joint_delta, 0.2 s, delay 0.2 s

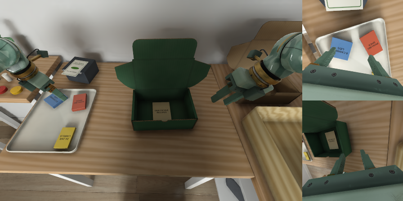R joints 104 68 -96 121 120 -77 69, 453 -233 140, 12 37 -92, 8 -93 -37, 45. L joints 62 60 -47 90 108 -107 25, 544 397 71, 14 -11 -98, -51 -86 2, 96. Torso joints 263. Base. Head 0 52. Camera 173 0 491, 62 0 -78, 0 -100 0

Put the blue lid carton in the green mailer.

R500500500500500500500500 L497491528404487525364500 B500500500 E499500
